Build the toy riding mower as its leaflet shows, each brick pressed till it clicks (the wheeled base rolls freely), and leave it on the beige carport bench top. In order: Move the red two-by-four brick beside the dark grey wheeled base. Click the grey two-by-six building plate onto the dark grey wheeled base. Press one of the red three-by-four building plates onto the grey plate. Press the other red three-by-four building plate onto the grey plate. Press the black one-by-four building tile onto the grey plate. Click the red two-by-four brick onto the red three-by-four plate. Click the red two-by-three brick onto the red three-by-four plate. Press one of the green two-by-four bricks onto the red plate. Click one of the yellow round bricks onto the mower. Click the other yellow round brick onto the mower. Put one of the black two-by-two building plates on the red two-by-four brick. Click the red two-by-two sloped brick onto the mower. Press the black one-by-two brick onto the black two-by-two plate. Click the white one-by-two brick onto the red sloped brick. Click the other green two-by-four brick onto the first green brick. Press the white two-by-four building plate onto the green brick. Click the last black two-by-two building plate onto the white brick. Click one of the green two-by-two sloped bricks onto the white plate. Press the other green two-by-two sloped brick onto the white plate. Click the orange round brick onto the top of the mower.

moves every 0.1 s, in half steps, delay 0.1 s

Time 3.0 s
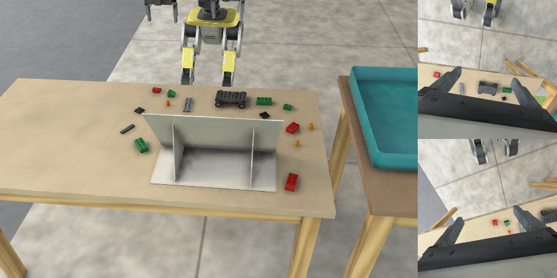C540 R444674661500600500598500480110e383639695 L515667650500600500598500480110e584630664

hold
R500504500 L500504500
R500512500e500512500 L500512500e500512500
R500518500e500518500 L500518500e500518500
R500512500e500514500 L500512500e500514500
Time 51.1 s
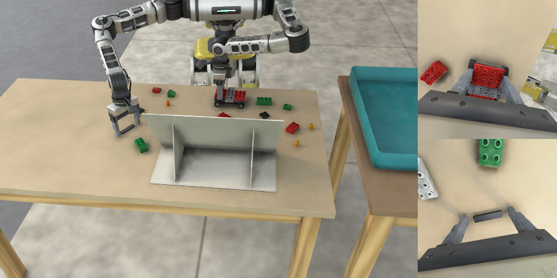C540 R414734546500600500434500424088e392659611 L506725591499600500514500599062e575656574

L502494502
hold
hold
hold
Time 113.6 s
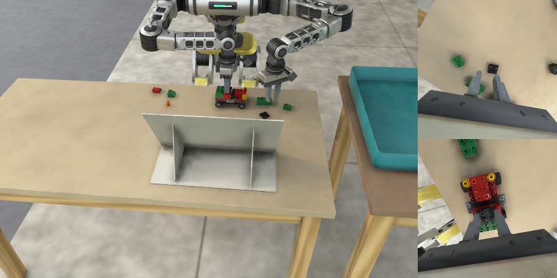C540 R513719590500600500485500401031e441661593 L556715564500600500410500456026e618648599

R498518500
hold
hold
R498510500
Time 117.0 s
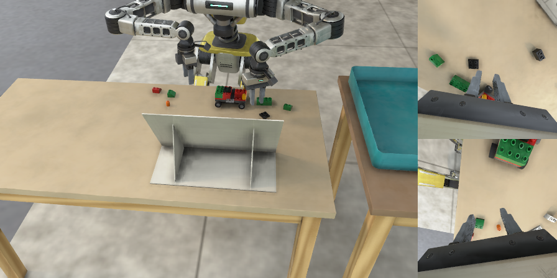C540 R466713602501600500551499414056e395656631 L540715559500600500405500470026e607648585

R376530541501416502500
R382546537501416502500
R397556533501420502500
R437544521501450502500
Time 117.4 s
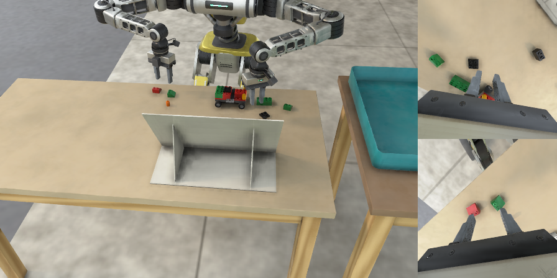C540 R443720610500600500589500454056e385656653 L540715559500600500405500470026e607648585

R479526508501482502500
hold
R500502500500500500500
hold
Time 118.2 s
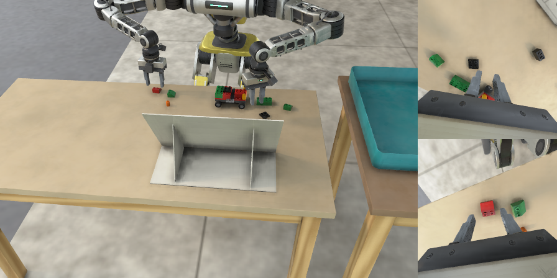C540 R435728612500600500597500475056e383659660 L540715559500600500405500470026e607648585

R500524500
R500516500500500500500
R501510502502500499460
R500504500500500500460
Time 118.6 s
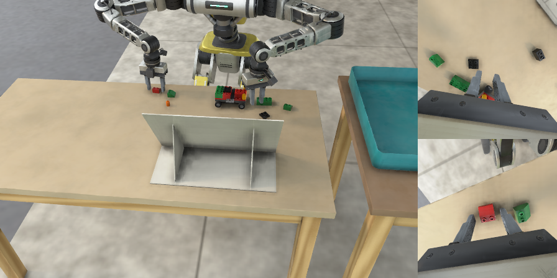C540 R435733612500600500597500474056e383659659 L540715559500600500405500470026e607649585

R500500500500500500460
R500500500500500500470
R505494497500502500500 L506498498
R531466492500516500500 L537494490
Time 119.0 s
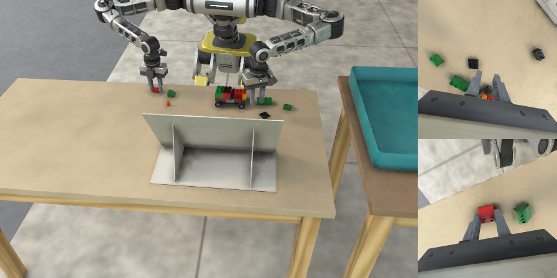C540 R435733612500600500597500474030e383659659 L540715559500600500405500470026e607648586

R560440484500532500500 L572492481
R585440478500542500500 L587500477
R599452474500546500500 L581508477
R606464472500548500500e557498386 L550508485
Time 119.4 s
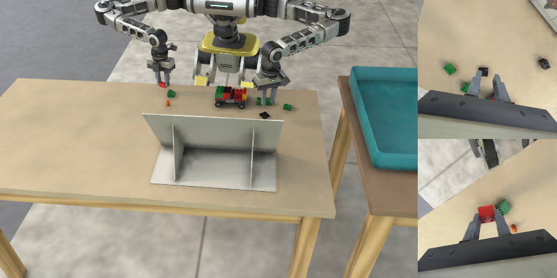C540 R450722609500600500587500451030e389659642 L555714555500600500405500470026e617650594

R608470472500550500500e568496389 L517502495
R608474471500550500500e578498397
R610478471499550498500e589498406
R612482469499550498500
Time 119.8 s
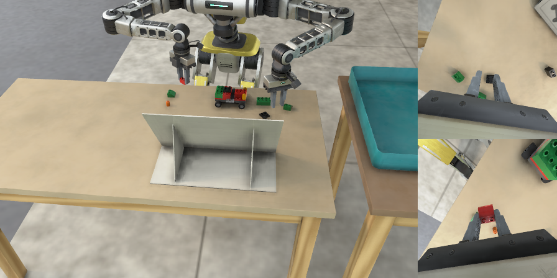C540 R473715602499600500563501423030e407658618 L560715554500600500405500470026e618650595

R612486470499550498500
R612488470499550498500
R612492470498550501500
R612496470498550501500
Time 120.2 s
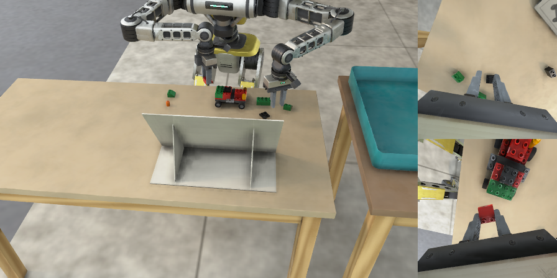C540 R498712596500600501530501405030e430658604 L560715554500600500405500470026e618650595

R612500470498548499500
R612504469499548498500
R604510471499546498500
R563512481498530499500
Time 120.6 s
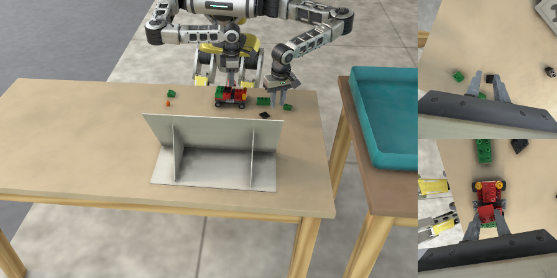C540 R523712590499600501494501400030e455659600 L560715554500600500405500470026e618650595

R521512492
hold
R498504499
hold
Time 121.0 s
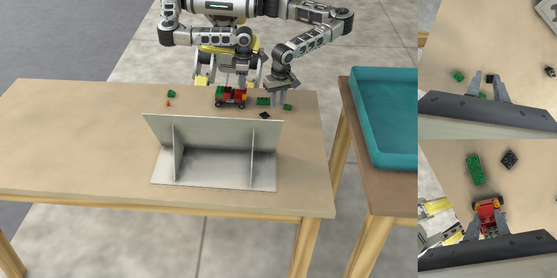C540 R528714588500600500485500401030e457659600 L560715554500600500405500470026e618650595

hold
hold
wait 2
R499508498
R499516496
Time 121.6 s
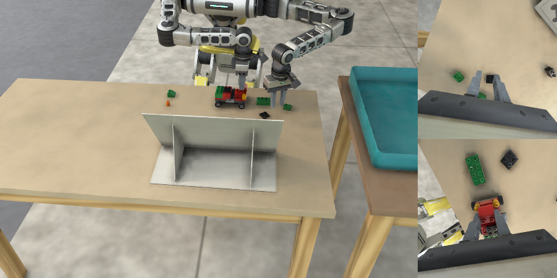C540 R528714588500600500485500401030e457660600 L560715554500600500405500470026e618650595

R499514496
R498508499
R497508503
R497508505
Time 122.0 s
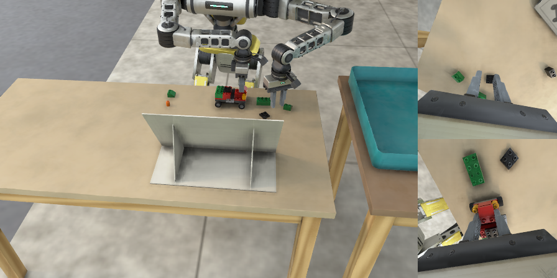C540 R528717588500600500485500401030e456661600 L560715554500600500405500470026e618650595

hold
R502506499
R502514499
R500522500
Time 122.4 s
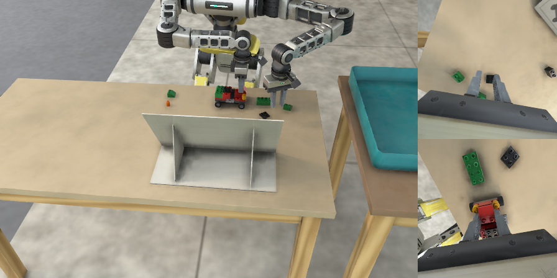C540 R528718588500600500485500401030e457661600 L560715554500600500405500470026e618650595

R498524501
hold
hold
hold
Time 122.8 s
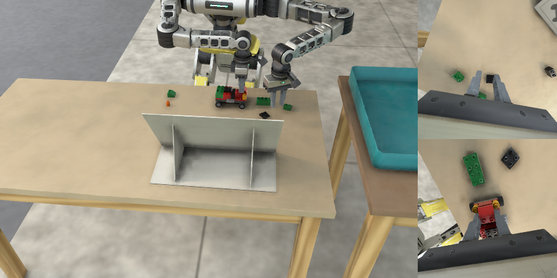C540 R528718588501600500485500401030e457661600 L560715554500600500405500470026e618650595

R498510501
R498498501
R498494501
hold
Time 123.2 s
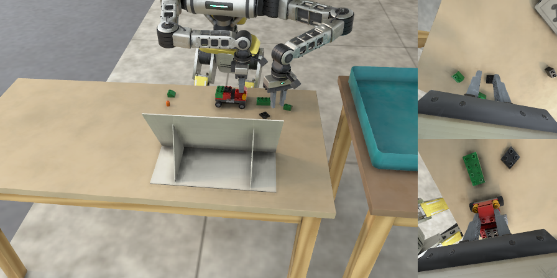C540 R528718588500600500485500401030e457661600 L560715554500600500405500470026e618650595

hold
hold
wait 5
R502500501
hold
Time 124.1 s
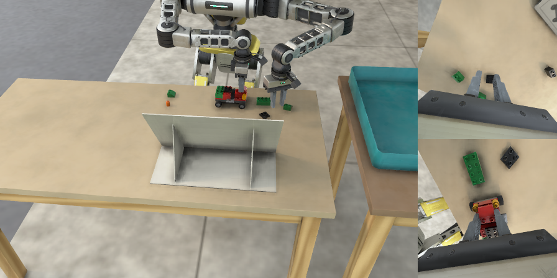C540 R528717588500600500485500401030e456661600 L560715554500600500405500470026e618650595

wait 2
R501502502
R502504501
R502504501
hold
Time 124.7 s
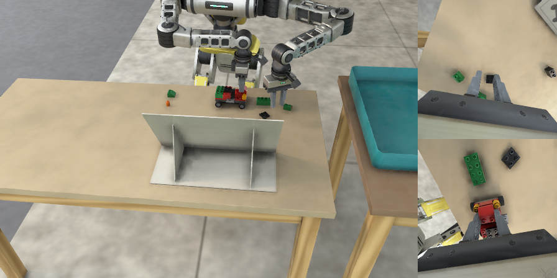C540 R528717588500600500485500401030e457661600 L560715554500600500405500470026e618650595

R500504500
hold
R500504500
R500508500
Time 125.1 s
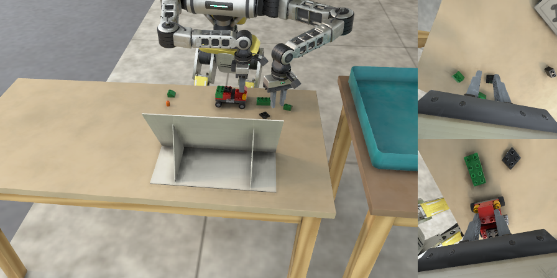C540 R528718589500600500485500401030e457661600 L560715554500600500405500470026e618650595

R498516501
R498524501
R498526501
hold
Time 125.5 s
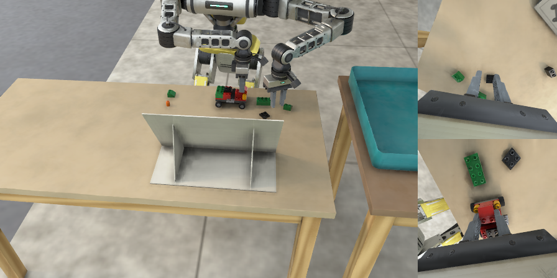C540 R529718588500600500485500401030e457661600 L560714554500600500405500470026e618650595

hold
hold
R496512501
R496498501
